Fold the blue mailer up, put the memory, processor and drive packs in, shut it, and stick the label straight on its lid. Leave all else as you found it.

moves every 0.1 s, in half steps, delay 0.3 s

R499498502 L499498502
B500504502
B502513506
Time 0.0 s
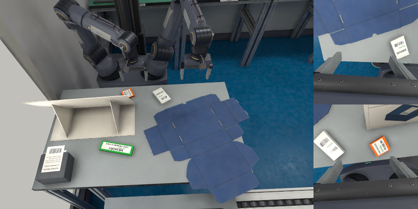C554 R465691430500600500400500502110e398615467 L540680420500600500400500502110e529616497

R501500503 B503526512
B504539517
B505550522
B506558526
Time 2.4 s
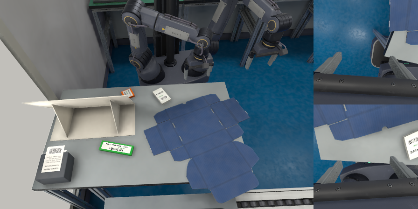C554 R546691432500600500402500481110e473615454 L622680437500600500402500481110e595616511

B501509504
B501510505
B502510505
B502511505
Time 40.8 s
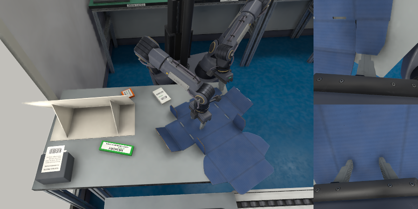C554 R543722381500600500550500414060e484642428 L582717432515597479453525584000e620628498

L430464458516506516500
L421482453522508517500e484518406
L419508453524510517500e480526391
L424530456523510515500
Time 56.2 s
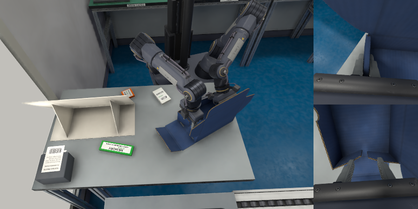C554 R531706372501600499550499413052e480640432 L584718390530580449413500450009e608631473

R477484508502504502500 L508536501
R458458512500512500500 L510534499494500495510
R446458498498534496500 L510534499492500495505
R438480481499556494500 L512532499
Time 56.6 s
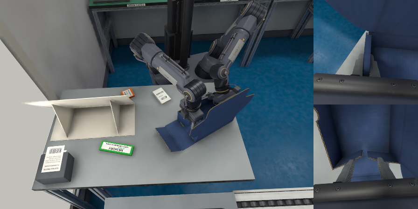C554 R530706372501600500549500413052e480639432 L584719390528583451413499450010e609631473

R435500467499570492500
R437506465497570492500
R442508463497568492500
R442510459497568492500
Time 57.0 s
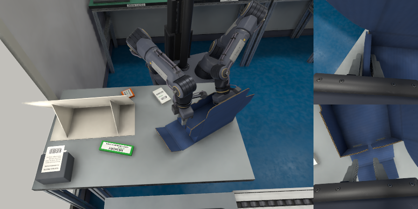C554 R518700371503600499521498402034e475637438 L583720391526584452413498450017e609632473

R446512456499568492500
R449514452499568492500 L512528499
R451516448497570494500e492514479 L510518497
R452520446497570494500 L507510495
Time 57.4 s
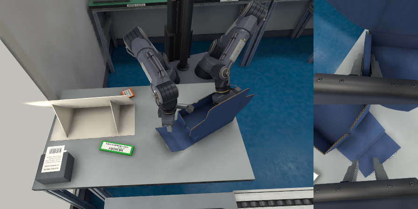C554 R505702362508599494471496404034e473638438 L583720391526584452413498450015e609632473

R456532447497568492500 L507508495
R461546451497562492500
R475570467498542496500
R493578489
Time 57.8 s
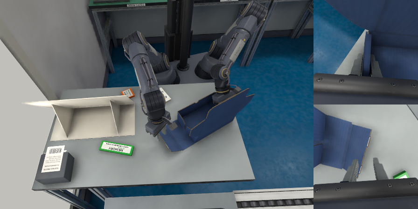C554 R495706351509599488429498430034e472641433 L583719390527583452413499450015e609632473

R502556502500504500500 L506512499
hold
R502500502
hold
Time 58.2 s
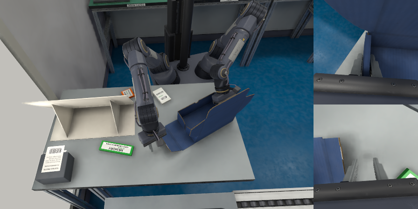C554 R491720346509599486413500450034e471644429 L583719390527582450413499450015e609631473

R504500502
R511502507
R523504515502500496500
R532498520508500485500
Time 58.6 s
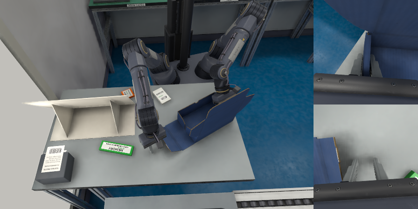C554 R491721346509599485413500450034e471644429 L583719390528582450413499450015e609631473

R540490524513500475500
R545490527515498471500
R549492530515498473500
R544496525510500483500
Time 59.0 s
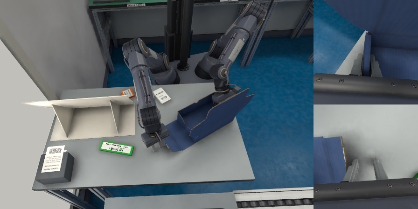C554 R496721349516598489413508451033e470644429 L583719390528582450413499450015e609631473

R534494520
R527474515492502499500
R519450512481504504500
R526436517473504509500
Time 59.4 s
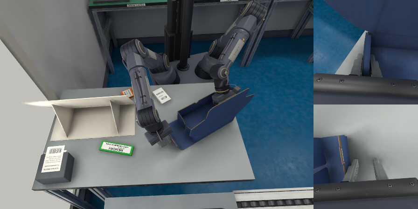C554 R505720354530595497416525452033e470644430 L583719390528582450413499450015e609631473

R538434524470502513500
R547442529470500513500
R553454534470500513500
R558468537475500505500
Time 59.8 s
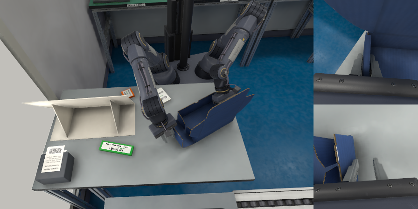C554 R509710357526595483414515451033e471636441 L583719390527582450413499450015e609631473

R562482539480500498500
R560502537485500492500
R557514534487500491500
R534514522492500495500
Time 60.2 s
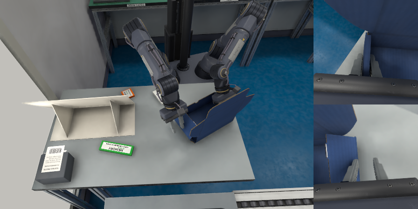C554 R520701363521591464413500450033e472631453 L583719390528582450413499450015e609631473

hold
hold
hold
R512518499500498500500
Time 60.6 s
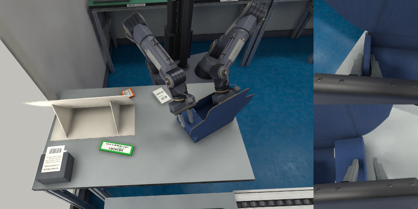C554 R529702368525586456413500451033e472630456 L583719390528582450413499450015e609631473

R525530495
R528542487490498495500
R522544478483500490500
R515546475485500492500
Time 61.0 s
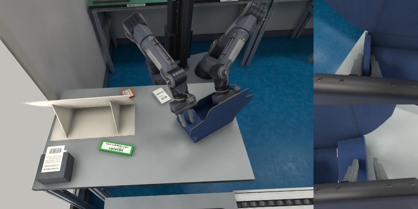C554 R531704369525586456413500450033e473630454 L583719390528582450413499450015e609631473

R513544475494500497492
R504536478
R496524481500500500475
R491514487
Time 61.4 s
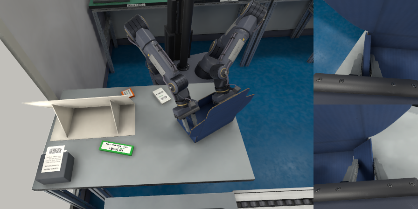C554 R535712365530581449414500449034e475632449 L583719390528582450413499450015e609631473

R497512492
hold
R501510494
R500512496500502502497
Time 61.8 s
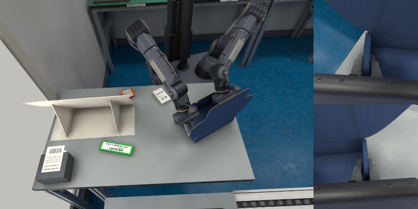C554 R534716362530581450414500449011e475632447 L583719390528582450413499450015e608631473

R500512496
R502516496500500500500
R502518496
R500524496
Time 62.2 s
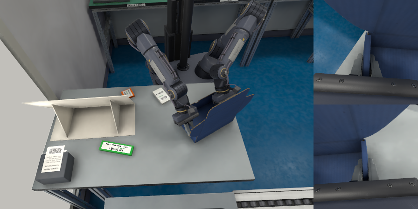C554 R534716362529581449413500450009e475632447 L583719390528582450413499450015e608631473

R498532496
R496536496
R494538495
R494542495
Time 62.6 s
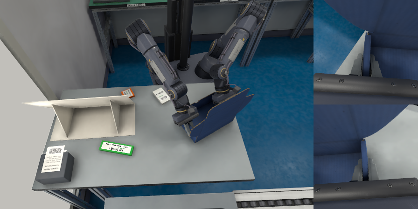C554 R534717361530580448414500450009e476633446 L584719390528582450413499450015e608631473

R492546495
R493546493
R493544493502500502505
hold
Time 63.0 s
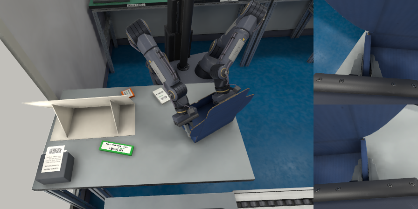C554 R534718361530580448414500450009e476633446 L584719390528582450413499450015e608631473

hold
hold
L504512498496500496500
hold
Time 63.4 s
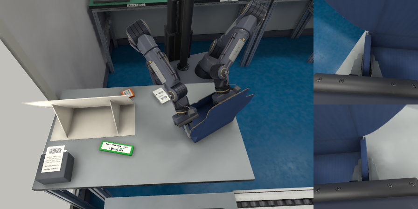C554 R534719361530581449414500450009e476633445 L584719390528582450413499450015e608631472

hold
hold
hold
R499518492494500495494 L502510496496500496494
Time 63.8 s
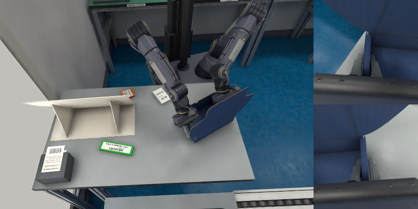C554 R534719362528583451414499450014e476633445 L584719390528582450413499450015e608631473

R503504494 L500504496
R505496494 L500500496
R503492494 L499494494
R492492501494506497500 L495492491494506497500
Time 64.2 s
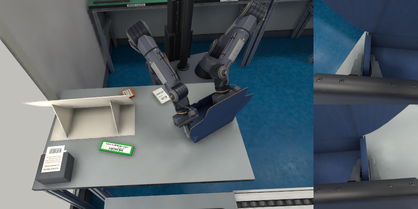C554 R534719362528583452414500450014e476633445 L584719390528582450413500450014e608632473

R479492510494512497500 L487492489496512498500
R464494520496518498500 L475494487496518500500
R453496523498522500516 L470496483498522500516
R457498521500520500500 L472498483498522500500
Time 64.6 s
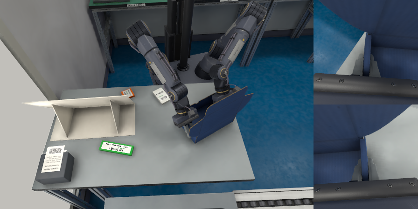C554 R533718361528582449412500452009e476632448 L583718389528581449412500452010e608632473

R470498517500516500500 L479498488498516500500
R485500510 L489498493
R493500505
hold
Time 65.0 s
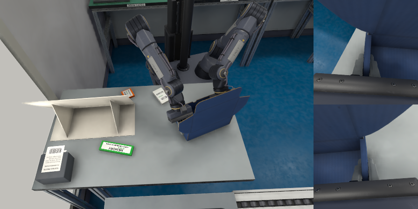C554 R524718365521581445406500465019e474630454 L578718385520581445406500465010e608632471

hold
hold
hold
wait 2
L502502504
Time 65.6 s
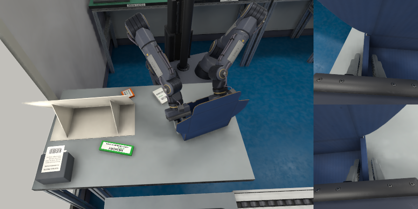C554 R523718366519581445406500467025e474630455 L577717385519581444406500467026e608632471

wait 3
R500494504 L502494502
R500482504e496484500 L502482502e506486497
R500464502e496466498 L500464502e504468496
R500454500e500456498 L500454502e502456498
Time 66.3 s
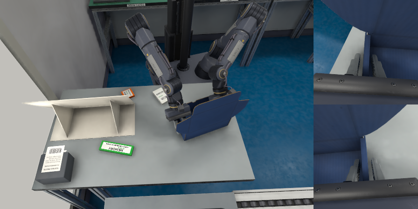C554 R523718366519581445406500467025e474630455 L577718385519581444406500467026e608632471

R500452502e500456500 L500452502e500456500
R500458502e500458498 L500460502e500458498
R500470502e503466494 L500470502e498466496
Le498484496
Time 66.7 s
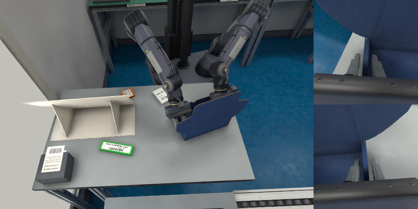C554 R523710366519581445406500467025e474622455 L577710385519581444406500467026e609624471

L502498502
R500496502 L502496500
R500492502 L500492502
R500490502e500492498 L500492502e500492500
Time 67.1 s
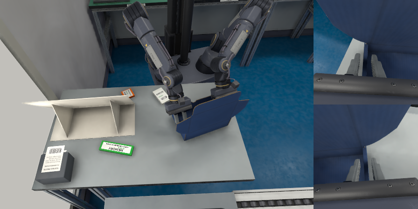C554 R523705366519581445406500467025e474617455 L577705385519581444406500467026e609620471

R502490502e500490496 L500492502e498488498
R502490502e502490496 L500490502e498490498
R500492502e502492498 L500490502e500492500
R500488502e500490498 L500488502e500490500
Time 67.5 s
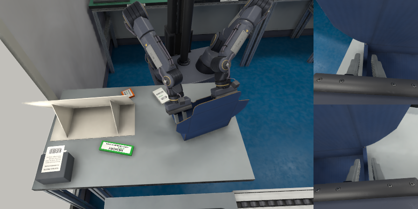C554 R522704366519581445406500467025e474616455 L577704385519581444406500467026e609619471

R500488502e500490498 L502490502e500490498
R500490502e500490498 L500490502e500490498
R502490502e500492498 L500490502e500492498
R502490502e500492498 L500490502e500492500
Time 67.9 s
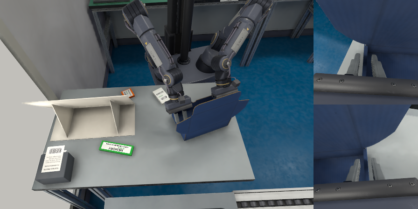C554 R523702366519581445406500467025e474614455 L577702385519581444406500467026e609616471

R500492502e500494498 L502492502e500494500
R500494502e502496498 L502494502e500496500
Re502496498 L500494502e500498500
R502496502 L500496502
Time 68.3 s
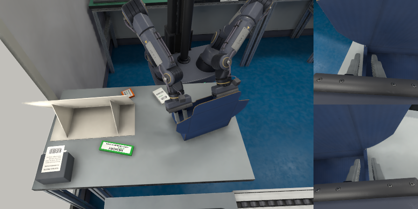C554 R523700366519581445406500467025e474613455 L577700385519581444406500467026e609615471

hold
hold
R485472523511500505500
R466448549523498509500
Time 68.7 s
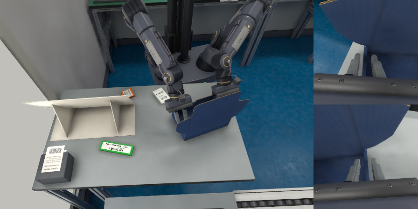C554 R523700366519581445406500467025e474612455 L577700385519581444406500467026e609614471

R440444572525496509500
R416458583523496509500 L497494506502500500540
R404468590521496508500 L481476526513498506540
R402474590521496508540 L458460550525496511540
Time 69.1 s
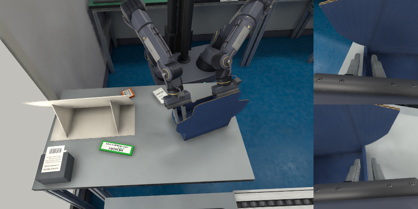C554 R518693372516587453406500466025e470611464 L577700385519581444406500467026e609614471

R397480593521496508540 L423466562527494511540
R395486593523496509540 L390486564525492511540
R395496591523496511540 L374498563525490511527
R393504593523496511539 L372498562525490511500
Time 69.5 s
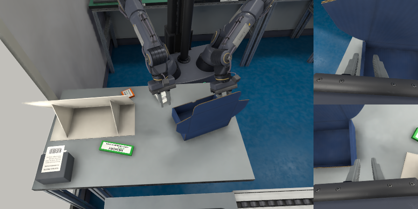C554 R498687390512594467407499463026e465611483 L571694391516587454406499465047e608614473

R397512593521496508500 L377498561523492511500
R397518593521496508500 L374498563523492513500
R397524593521496510500 L374498565523490513500
R402532588521496510500 L376498563521490510500e431524466
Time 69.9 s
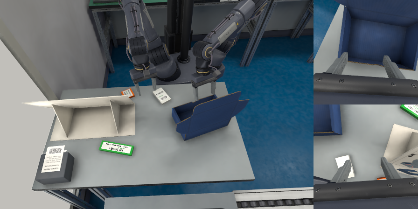C554 R476687409507598482408500460083e466613498 L545694404512595472409499459081e596615466

R424548570517498508500 L372498562523490511500
R451556545511498505500 L381502557521492512500
R477540524 L406522546517494510500
R493514511 L434540535513494507500
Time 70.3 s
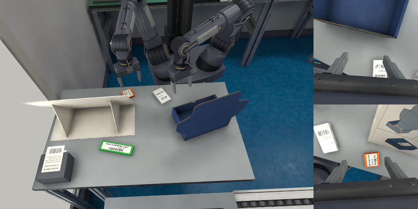C554 R456692427502600496410500457086e468614504 L518693417506599488412500452081e581620459

R500500504 L468532519
hold
hold
hold
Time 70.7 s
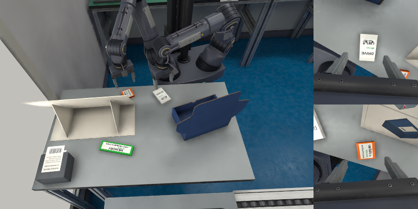C554 R451699431501600500410500457086e469614503 L500699426501600500415501448081e570625455

hold
hold
L502498500
hold
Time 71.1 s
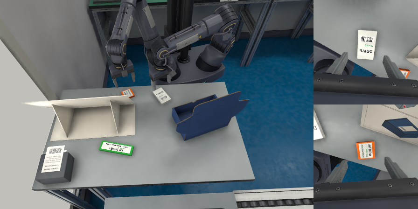C554 R451699431500600500410500457086e469614503 L499699426500600500415500448081e571625455

L502498500
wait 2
L502540502
L500584502
L500604502
L502594502
L502564504
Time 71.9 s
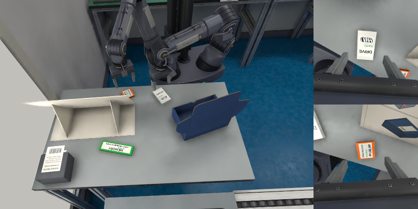C554 R451699431500600500410500457086e469614503 L500705426500600500415500448081e569627454

L502532502e495512487
Le501506492
hold
hold
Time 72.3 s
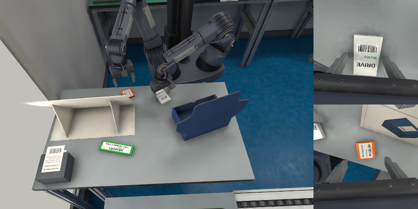C554 R451699431500600500410500457086e469614503 L499722426500600500415500448081e567631450

R502498502 L502498502500498500496
hold
hold
hold
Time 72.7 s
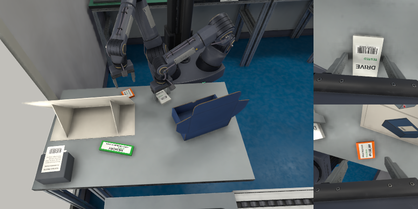C554 R451699431500600500410500457086e469614503 L499722426500600500415500448081e567631450

hold
L502500502500500500496
hold
L500498502500500500496
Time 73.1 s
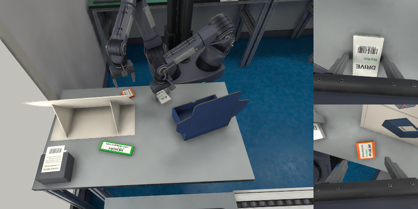C554 R451699431500600500410500457086e469614503 L499722426500600500415500447077e567631450

L500498500
L502498500500502500496
hold
L502498502500500502496
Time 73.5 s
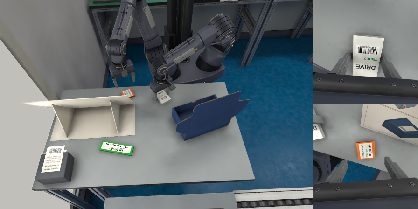C554 R451699431500600500410500457086e469614503 L499722426500600500415500447069e567631450

hold
L502500502500500500496
hold
L500500502498500500496
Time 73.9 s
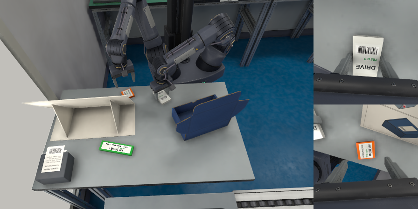C554 R451699431500600500410500457086e469614503 L499722426500600500415500448061e567631450

hold
L500500502500500500500
L502500502500500500506
hold
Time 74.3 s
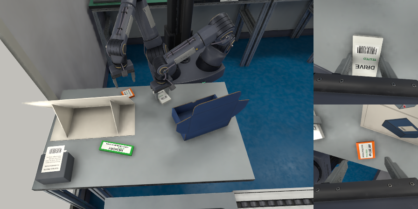C554 R451699431500600500410500457086e469614503 L499722426500600500415500448058e567631450

hold
L502464502500520500500
L502426500500542500500
L506402497500558500500
